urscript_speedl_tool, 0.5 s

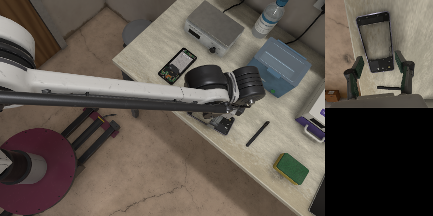R 233 736 221, 0 100 0, 51 0 86, 75. Base. Camera 779, 6 95 31, 100 -6 0

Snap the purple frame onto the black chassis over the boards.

speedl(in_tool([0.000, 0.000, 0.042, 0.00, 0.00, 0.00]), a=5)
rq_move(68)
set_base([0.000, 0.000, 0.000])
